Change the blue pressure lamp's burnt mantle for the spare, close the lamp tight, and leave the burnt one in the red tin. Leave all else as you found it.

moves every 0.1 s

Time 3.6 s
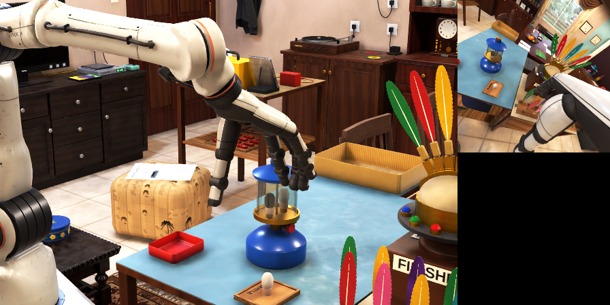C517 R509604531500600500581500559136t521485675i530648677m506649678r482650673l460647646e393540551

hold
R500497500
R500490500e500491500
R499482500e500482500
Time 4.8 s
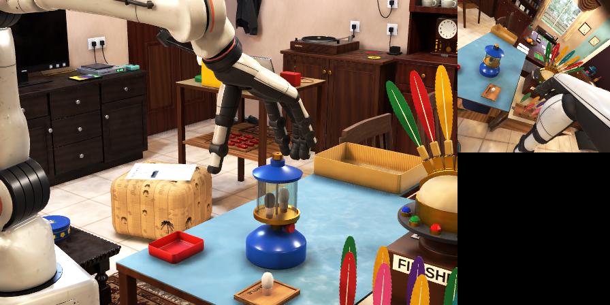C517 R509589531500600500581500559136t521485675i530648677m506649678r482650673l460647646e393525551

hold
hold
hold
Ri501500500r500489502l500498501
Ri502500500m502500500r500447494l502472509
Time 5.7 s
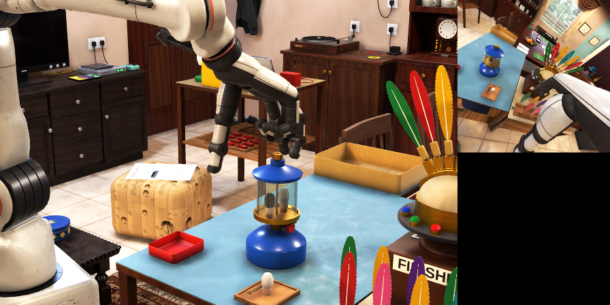C517 R509589530501600500581500559136t521484675i533648677m509649678r485557599l470553596e393525551

Rl500502479
Rr500500497l501501494
R500500506t500505501i501492501m500494500l501501496
R502502516t500511501i501486501m500489500
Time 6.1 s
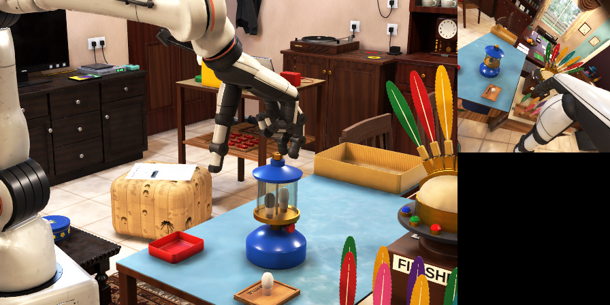C517 R509589532500600500581500559134t521488676i534642678m508645678r486557594l470556586e392525551

R504503529t500512501i500487500m500488500
R507505541t500513500i500489500m500488500
R508506548t500512500i500488500m501488500
R508506551t500512500i500488500m501488500
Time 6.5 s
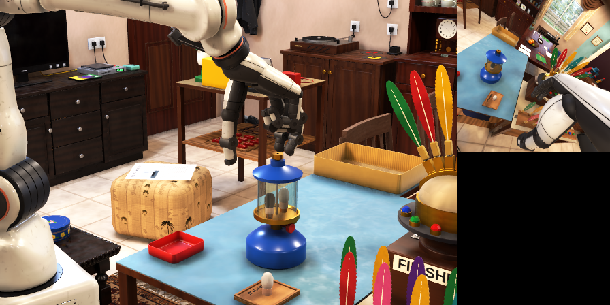C517 R513592550500600499581501559100t522505677i534624678m509628678r486557594l470556585e390525551

R508507552t500513500i500489500m500488500
R508507553t500511500i500488500m500488500
R508507554t500510500i500488500m500488500
R508507553t500510500i500488500m500488500
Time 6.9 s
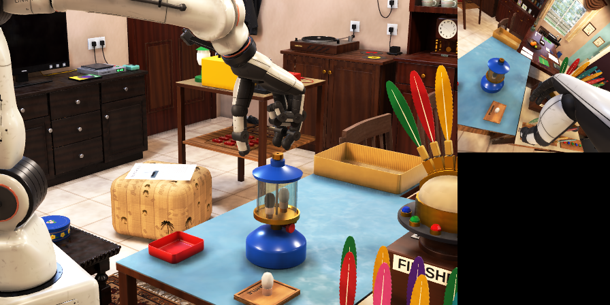C517 R516595574499600499581501559070t522519677i534609678m509612678r486557594l470556585e390525550

R509507553t500510500i500489500m500488500
R509506552t500509500i500495500m500489500
R508507553t500509500i500496500m500495500
R508507552t500502500i500497500l500500499
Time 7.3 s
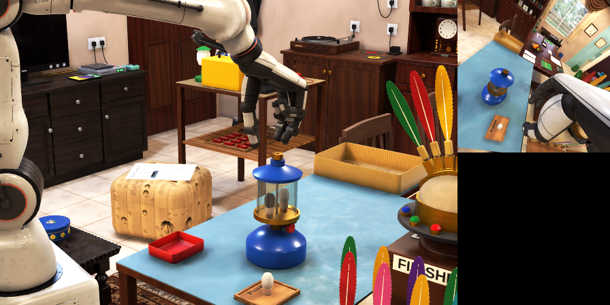C517 R520599597499600499581501559048t521531677i534600678m509601678r486557594l470556585e396525550

R508507552t501514497i499490498m500492497r500501497l500500497
R509507552t500502500i500499500m500498500r500501500l500500499
R509507552t500509498i500497499m500496499r500500499l501500499
R509507552t499496501i501505501m500503501r500500502l501500501
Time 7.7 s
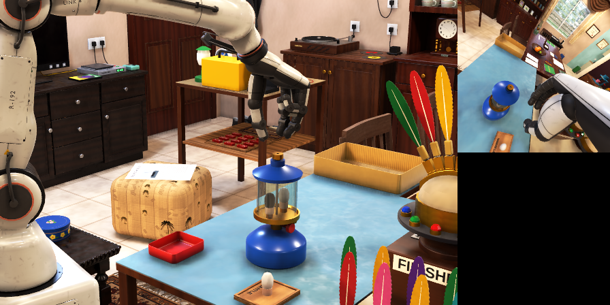C517 R524602620499600499581501559035t522539675i533595677m509596677r486557592l470556583e406526555

R508507552
R508509552m500503501
R508511550i500501500
R508514546
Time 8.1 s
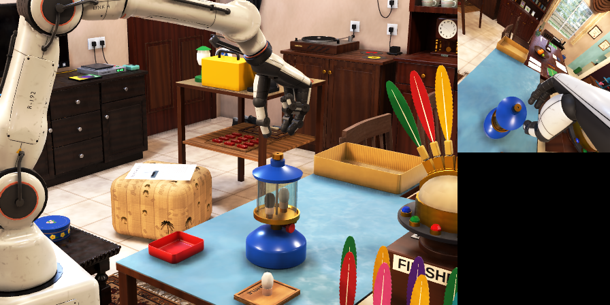C517 R527606643499600499581501559044t521534676i534599678m509599678r486557594l470556584e417529563

R506516535
R503516521
R501511509
R500505502
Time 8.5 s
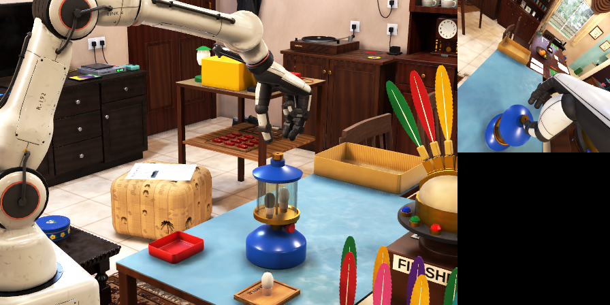C517 R529612651500600499581500559044t521534676i534599678m509599678r486557594l470556584e422531569

hold
R500499499500500500500
hold
R500499499
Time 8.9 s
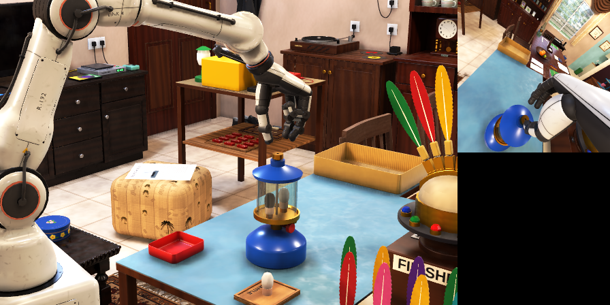C517 R529613651500600499581500559044t521534676i534599678m509599678r486557594l470556584e422532569

R499500498501501500500t500502500i500499500m500499500
R499501497501504500500t501512498i499494499m500495499r500500497l500500498
R499504497500508500500t500503500i500499500m500499500r500499500l500499500
R498507496500512500500t501511498i499494499m500494499r500500498l500500498
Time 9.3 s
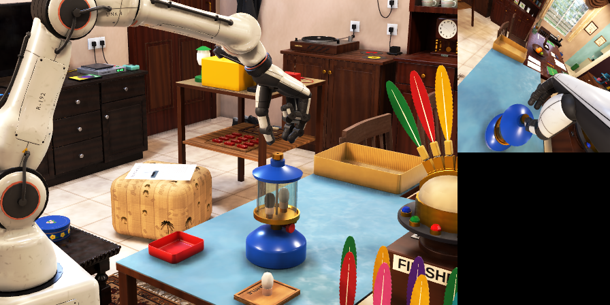C517 R529614651500600500584500554033t522541675i533596677m509596677r486557592l469555583e421531569

R498509496500513499500t500495501i500501500m500500501r500500501l501500501
R498508497499512499500
R499508498499511500500r500500502
R499508498500510500500m500501500l500500501
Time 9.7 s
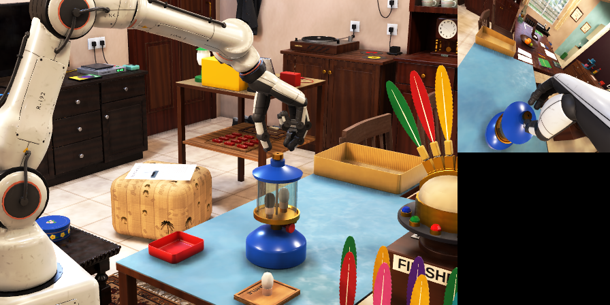C517 R529618650500600500593500537038t522537676i533596677m509596678r486557594l470555584e421531570

R499507498500509500500
R499506499499509500500
R500506499499509500500
R500506499500508499500
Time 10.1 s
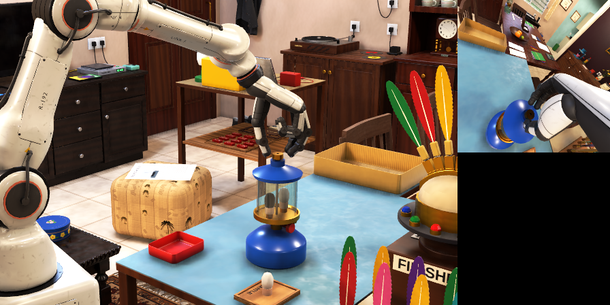C517 R529622650500600500598500521038t521537676i533597678m509596678r486557594l470555585e421532572

R499504499500511499500
R499501499500517500500
R499500500499526500500
R499499499499537500500
